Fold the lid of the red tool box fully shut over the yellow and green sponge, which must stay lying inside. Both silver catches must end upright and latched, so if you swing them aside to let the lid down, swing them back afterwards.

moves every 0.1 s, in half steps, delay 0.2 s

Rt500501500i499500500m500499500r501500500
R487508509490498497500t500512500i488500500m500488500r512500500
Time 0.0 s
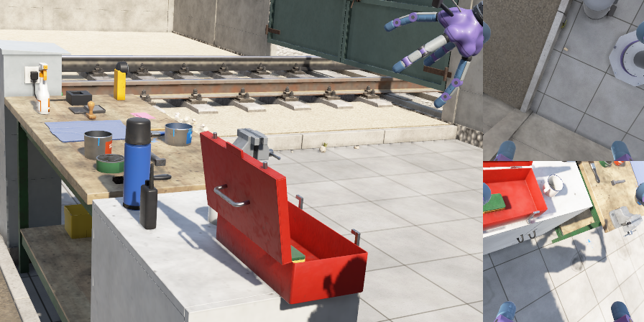C516 R608555685437567538553502585195t500390679i609500679m500609679r391500679 L640572465471596503494495600195t500610679i610500679m500390679r390500679

R464520523476496494500
R447534535465494492500t500510499i489500499m500489499r511500499
R444538539461494494500t500506499i490500499m500490499r510500499
R445542541462494495500t500505500i489500500m500489500r511500500
R447546542462496495500t500506500i488500500m500488500r512500500
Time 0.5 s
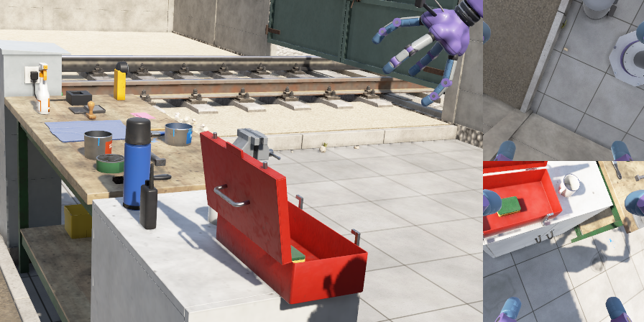C516 R599561690439577520550518585170t500404679i594500679m500594679r406500679 L640572465471596503494495600195t500610679i610500679m500390679r390500679

R447552542463496497500t500507500i487500500m500487500r513500500
R449554541461496498500t500508500i488500500m500488500r512500500
R447560542461498500500t500508500i488500500m500488500r512500500
R451564545462502502500t500509500i488500500m500488500r512500500
R451570545463502504500t500509500i488500500m500488500r512500500
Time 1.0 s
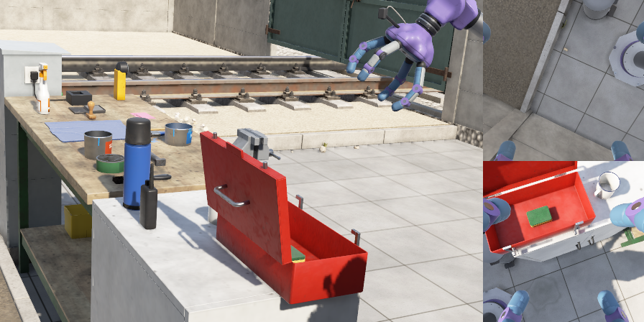C516 R585575700441580489548546575140t500415679i576500679m500576679r424500679 L639572465471596503494495600195t500610679i610500679m500390679r390500679

R452576547463504504500t500510500i488500500m500488500r512500500
R457574544465506505500t500510500i488500500m500488500r512500500
R463570542469508508500t500512500i488500500m500488500r512500500
R467570543471510509500t500512500i489500500m500489500r511500500
R467576547470514512500t500512500i495500500m500495500r505500500
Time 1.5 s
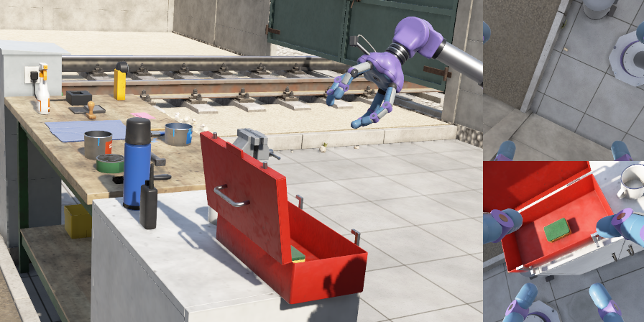C516 R573594710438570465548569554107t500431679i558500679m500558679r442500679 L639572465471596503494495600195t500610679i610500679m500390679r390500679

R463584549468516512500t500512500i496500500m500496500r504500500
R464586550469520514500t500501500
R465582548472522515500t500502500i492500499m500492499r508500499
R469576548475526514500t500505500i499500500m500499500r501500500
R471572548476528516500t500506499i496500499m500496499r504500499
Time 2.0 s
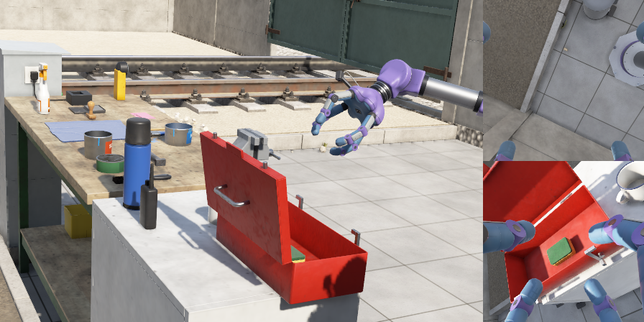C516 R564615722426552458546585525087t500443679i550500679m500550679r450500679 L639572465471596503494495600195t500610679i610500679m500390679r390500679

R475564546478530515500t500504500i503500500m500503500r497500500
R478556543480532514500
R476546539482532514500i503500501m500503501r497500501
R478538536484534513500
R480526531484534513500
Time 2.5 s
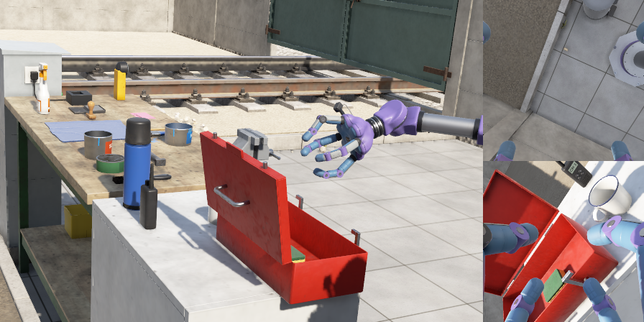C516 R557630734411534471537593495081t500449679i550500678m500550678r450500678 L640572465471596503494495600195t500610679i610500679m500390679r390500679

R483520528484534513500
R483514524484534513500
R486508518484534513500
R487502511483534511500
R490500506480534510500
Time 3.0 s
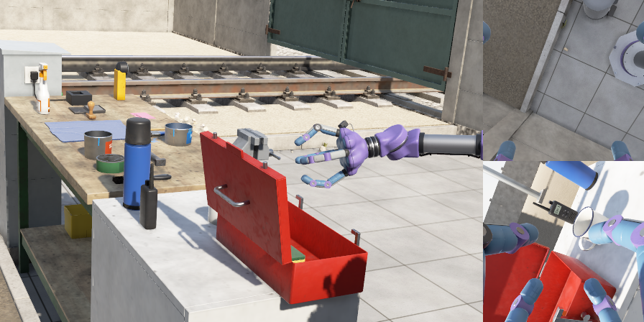C516 R553635742402521495521593471082t500449679i551500679m500551679r449500679 L640572465472596503494495600195t500610679i610500679m500390679r390500679

R493498503479532508500
R495498498479532508500
R499496492479532506500
R503496486478532504500
R507496480477532502500
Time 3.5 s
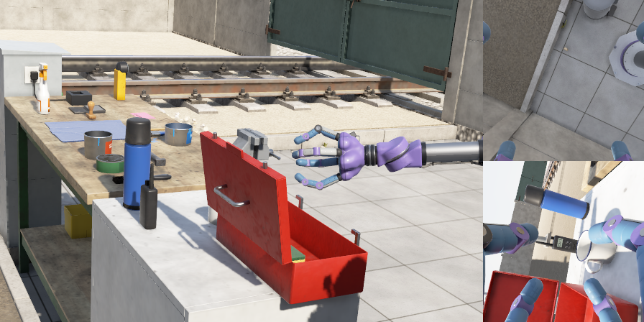C516 R551635744403516521503586450082t500449679i551500679m500551679r449500679 L640572465472596503494495600195t500610679i610500679m500390679r390500679

R510498477477532500500
R514498471476530499500
R519498467475530497500
R524500463476530494500
R529500459476530492500
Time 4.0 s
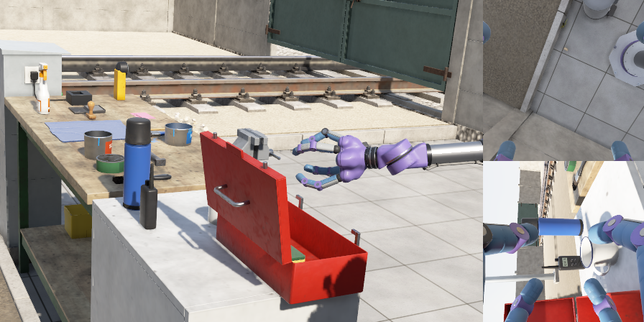C516 R555635738413523543487573433082t500449679i551500679m500551679r449500679 L640572465472596503494495600195t500610679i610500679m500390679r390500679

R531498458475528490500
R534494459474526489500
R533492464473524487500
R529490470471524486500
R521490477469520486500
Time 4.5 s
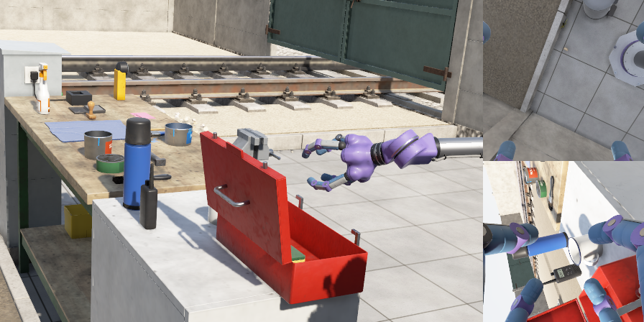C516 R563635729426540554475559423082t500449679i551500679m500551679r449500679 L640572465472596503494495600195t500610679i610500679m500390679r390500679

R512490480467516487500
R504490488465514488500
R496492489462510491500
R491496487461508494500
R493500477462506495500
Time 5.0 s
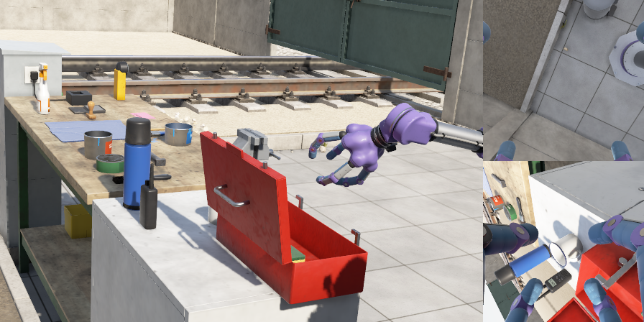C516 R567634723440563549469538413082t500449679i551500679m500551679r449500679 L640572465472596503494495600195t500610679i610500679m500390679r390500679

R506504461463506493500
R519504454468506489500
R516500468482504492500
R506500489492500497500
hold
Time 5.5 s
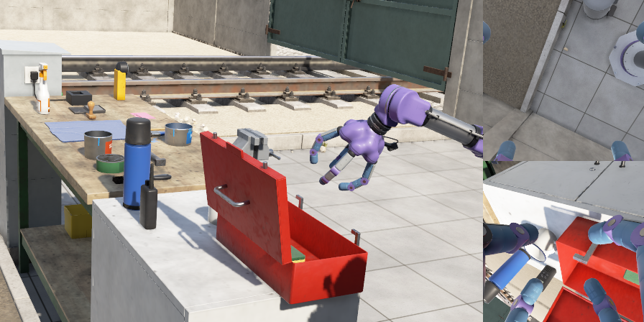C516 R569634713448580530465512407082t500449679i551500679m500551679r449500679 L640572465471596503494495600195t500610679i610500679m500390679r390500679

hold
R495502504497502499500
R478512521489510498500
R459524539477516496500
R449532545470520494500
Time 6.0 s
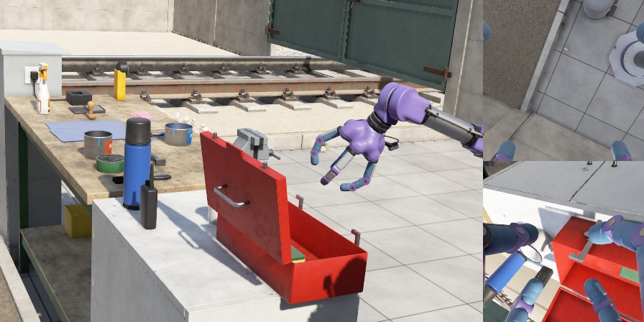C516 R568635715450582527463508407082t500449679i551500679m500551679r449500679 L640572465471596503494495600195t500610679i610500679m500390679r390500679

R448532548468520495500
R448530548468522495500
R453532544472520494500
R474534516483514496500
R498536490496506500500
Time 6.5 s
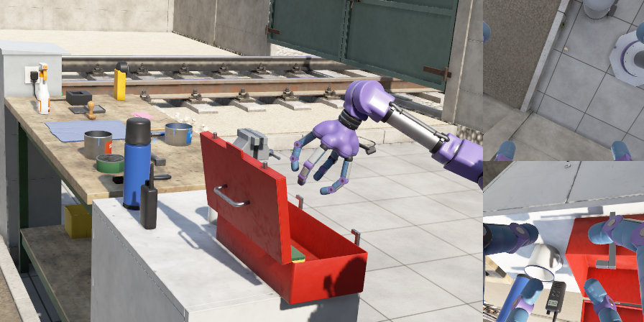C516 R555644726458590509448484416082t500449679i551500679m500551679r449500679 L639572465471596503494495600195t500610679i610500679m500390679r390500679

R513538478
R513536473
R519522460
R525506449m505503501
R524472452m506503501
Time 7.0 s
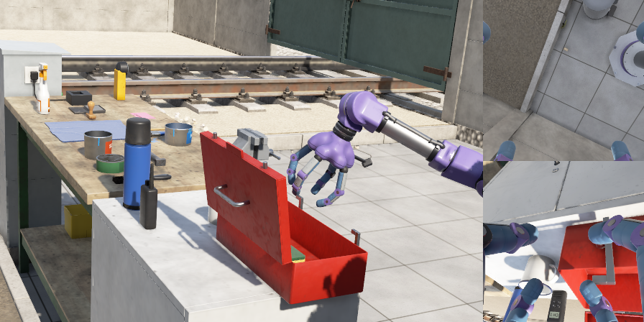C516 R557652720458590508445482418079t500449679i551500679m495548678r449500679 L640572465472596503494495600195t500610679i610500679m500390679r390500679

R520438458m503502500
R528450440497496499500
R540482414496494500500m500501500
R547502400496492500500m499500500
R548504398496492500500
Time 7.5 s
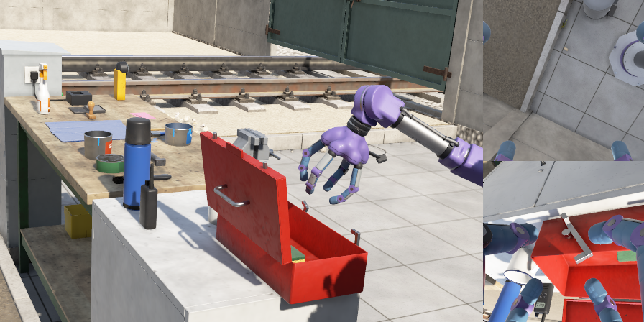C516 R564644704458590507447482417082t500449679i551500679m501551679r449500679 L639572465472596503494495600195t500610679i610500679m500390679r390500679

R547504398496492500500
R548504398495492498500
R548504398495492498500
R546506403496494500500
R533516429
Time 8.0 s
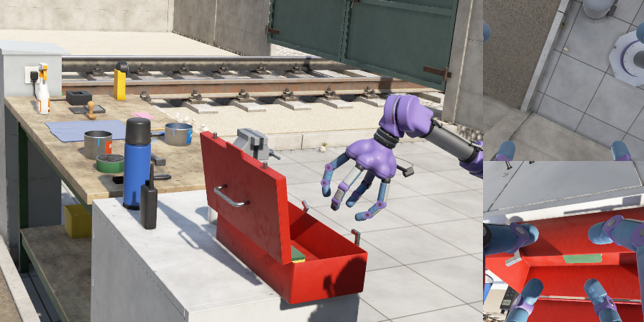C516 R577645677457590503452480415082t500449679i551500679m500551679r449500679 L640572465472596503494495600195t500610679i610500679m500390679r390500679

R520530458
R511538474
R511536474
R517520461499498498500
R524502450m505503501
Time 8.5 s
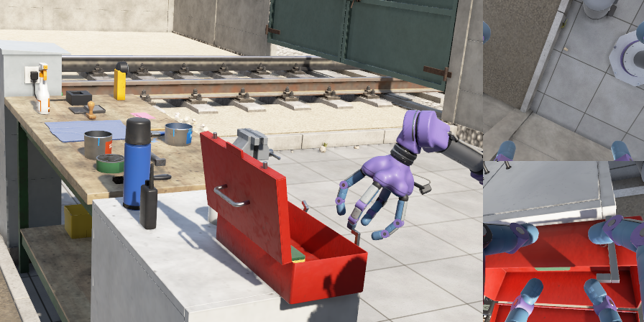C516 R583651666457590501453479414081t500449679i551500679m497550678r449500679 L640572465472596503494495600195t500610679i610500679m500390679r390500679

R513462461500496500500m507503501
R493422481500492500500m504502501
R461416498500490500500m502501500
R432430503501490502500
R415440503501490502500m499500500
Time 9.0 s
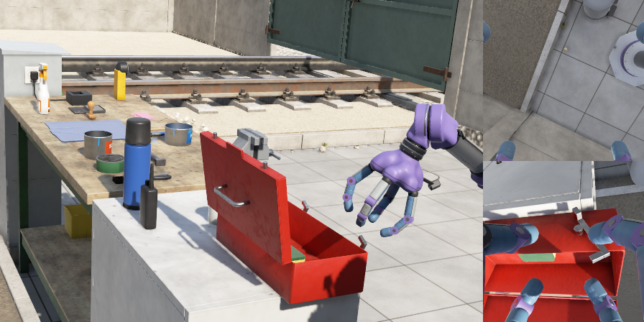C516 R585643657457590499456478413082t500449679i551500679m501551679r449500679 L640572465471596503494495600195t500610679i610500679m500390679r390500679

R412442504501490502500
R408444506501490504500
R408444506501492504500
R408444506501492504500
R410444505501490504500
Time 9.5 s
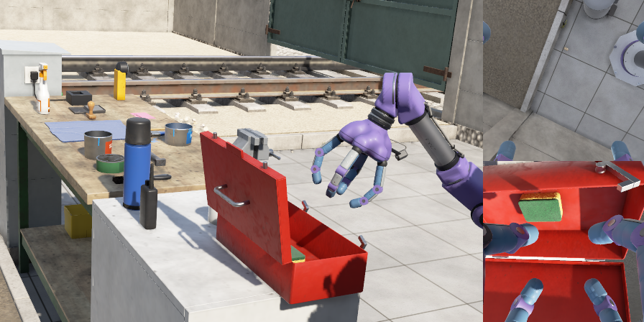C516 R560626658456590494466477409082t500449679i551500679m500551679r449500679 L640572465472596503493495600195t500610679i610500679m500390679r390500679

R410444507502490506500
R409444507502492506500
R408444506502492506500
R410446505501492504500
R411450502501494504500
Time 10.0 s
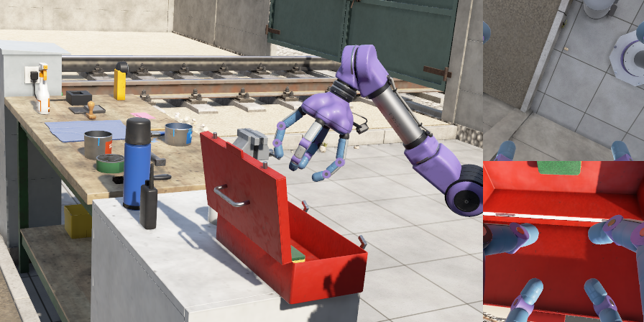C516 R539613659455589490474477406082t500449679i551500679m500551679r449500679 L640572465472596503493495600195t500610679i610500679m500390679r390500679

R413456497502496506500
R413464491
R418470489501500504500
R446482493
R478492500
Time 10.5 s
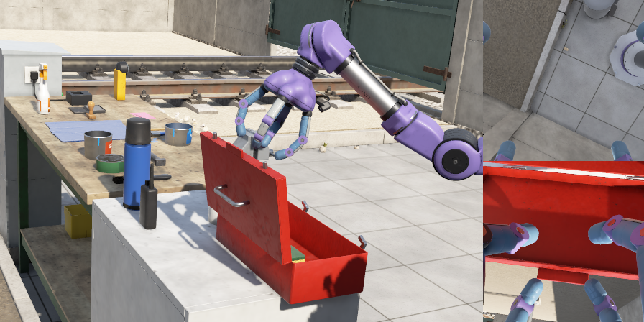C516 R514601657455588488480476405082t500449679i551500679m500551679r449500679 L640572465472596503493495600195t500610679i610500679m500390679r390500679

hold
hold
hold
R487504494
R474508489
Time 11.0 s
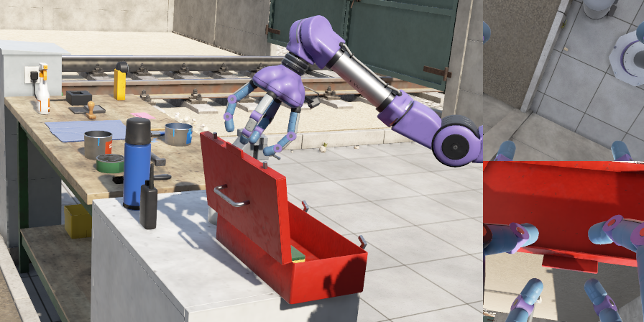C516 R512600657454588488479477405082t500449679i551500679m500551679r449500679 L640572465472596503494495600195t500610679i610500679m500390679r390500679

R466510485
R469510486
R482518492
R495528498
R501534502
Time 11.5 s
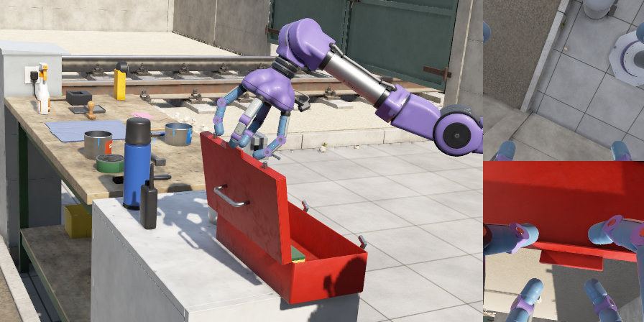C516 R505603653454588488479477405082t500449679i551500679m500551679r449500679 L640572465471596503494495600195t500610679i610500679m500390679r390500679

R505530502t500504500i497500500m500496500r503500500
R524510508498502501500t500503500i495500499m500495499r505500499
R543492516t500504500i495500500m500495500r505500500
R554484522498504501500t500501500i498500500m500498500r502500500
R558484523496504501500t500504499i495500498m500494498r506500498
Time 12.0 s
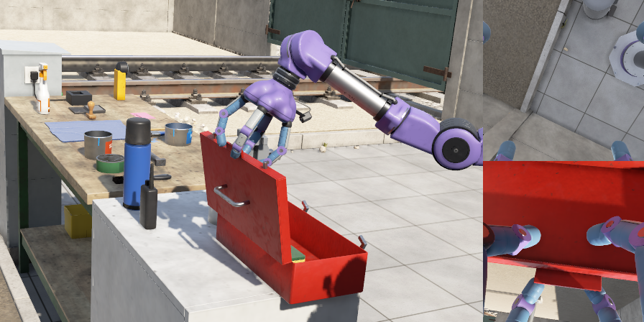C516 R508608655453588488479476405077t500452679i548500679m500549679r452500679 L639572465472596503494495600195t500610679i610500679m500390679r390500679

R560488522496504501500t500506497i490500496m500489496r511500496
R561492524496502501500t500506498i492500497m500491497r510500497
R561498526496502500500t500505498i492500497m500491497r510500497
R563502529496502500500t500501500i498500500m500498499r503500499
R563506529496502500500t500502500i497500500m500496499r504500499
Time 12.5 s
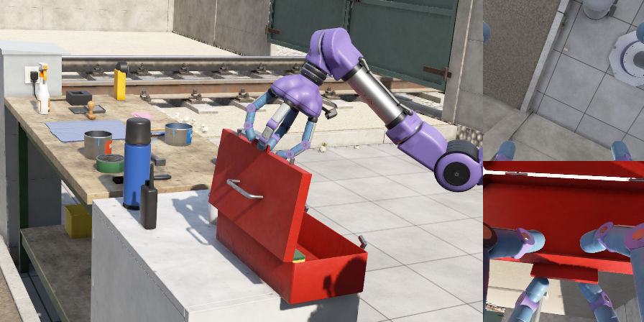C516 R525605661451586488476473407059t500459676i537500675m500538676r462500676 L639572465471596503494495600195t500610679i610500679m500390679r390500679

R561512526497502499500t500499501i501500501m500501501r499500501
R559520526497502497500t500501499i498500499m500498499r502500499
R555528526497502497500t500503500i497500500m500497500r503500500
R551534527493502498500t500506499i494500499m500493499r506500499
R549542526489498500500t500503500i498500500m500498500r502500500
